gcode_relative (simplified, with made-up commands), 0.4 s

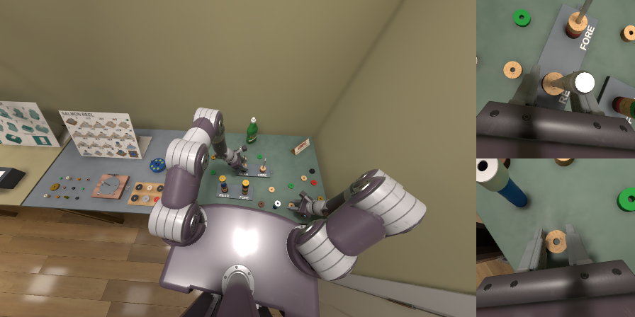R 295 -237 19, 19 54 -82, 94 -34 0, 32. L 471 57 73, 21 -54 -82, -94 -35 -1, 47. Base. Camera 10 11 915, 51 10 -86, 18 -98 0

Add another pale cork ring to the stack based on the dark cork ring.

T1 G91 G1 X8.1 Y6.2 Z24.9 A0.1 B0.1 C0.0 S27.7
T2 G91 G1 X-6.6 Y20.6 Z11.4 A0.0 B0.0 C0.0 S43.7
